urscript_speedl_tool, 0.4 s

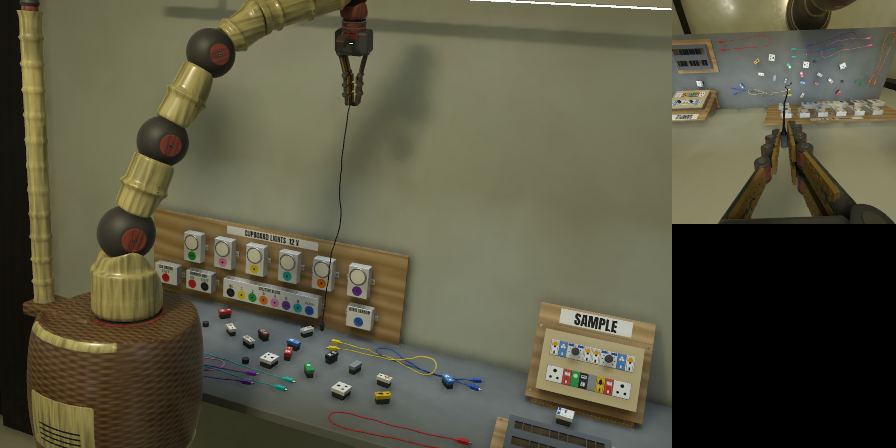R 58 131 1744, 8 97 23, -94 -1 35, 11. Base. Camera 968, 2 27 96, 100 -8 0

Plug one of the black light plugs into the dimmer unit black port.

speedl(in_tool([0.000, 0.000, 0.000, 0.00, 0.00, 0.00]), a=5)
rq_move(255)
set_base([0.000, 0.000, 0.000])
